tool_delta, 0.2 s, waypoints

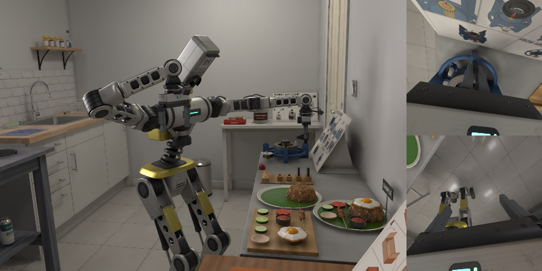R -109 209 1259, 0 100 0, -66 0 -75, 110. L 562 409 1940, 1 100 -1, -21 0 -98, 7. Base. Camera 534, -1 19 98, 100 4 0

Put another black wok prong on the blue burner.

R500500500 L500500505500500500493
